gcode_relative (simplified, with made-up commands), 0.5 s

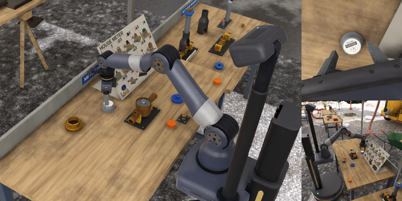R 660 -62 64, 0 0 -100, 50 -86 0, 71. Base. Camera -198 1167 1314, 34 -68 -64, -87 -49 6

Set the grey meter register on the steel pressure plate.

G91 G1 X-2.2 Y-0.5 Z-12.3
